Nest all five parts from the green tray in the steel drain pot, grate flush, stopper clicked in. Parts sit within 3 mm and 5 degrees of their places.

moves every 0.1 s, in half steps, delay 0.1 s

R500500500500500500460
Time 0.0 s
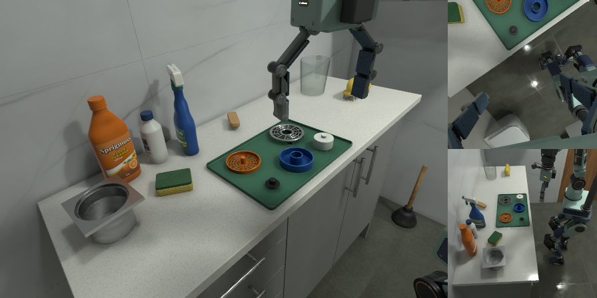C534 R533546350499600500593501538138e621481344

R502508512500500500460
R503522529500500500460
R505536550500500500460
R505548566500500500460
R506556576500500500460
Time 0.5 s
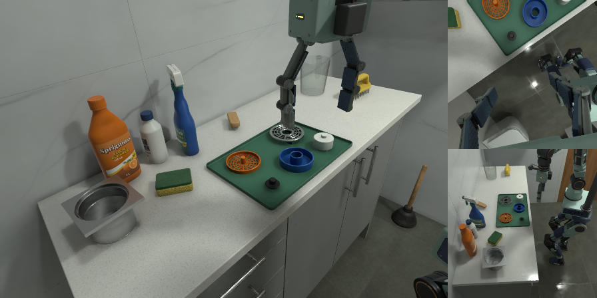C534 R534551358499600500592500538099e621481345

R507560580500500500460
R507558580500500500472
R507556577
R507558577
R507558580
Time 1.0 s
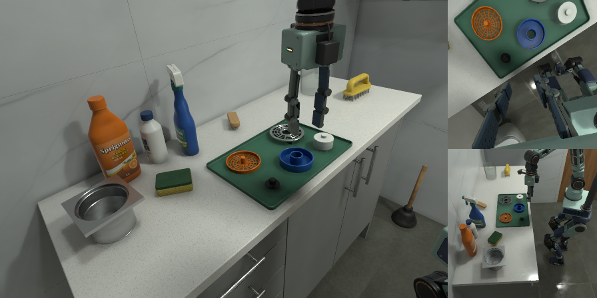C534 R536568380500600499592500538049e619483353

R506558579
R506560576
R505568566
R505574550
R503570532
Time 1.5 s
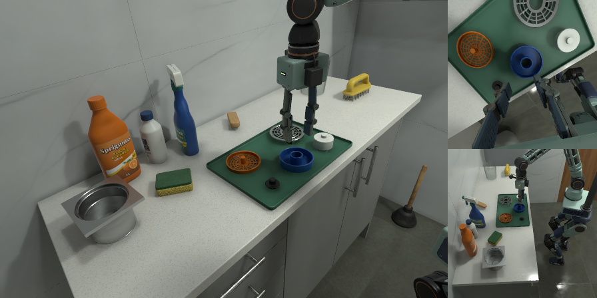C534 R538586400500600499592500538049e615488366

R503556516
R501532504
R500512500
hold
hold
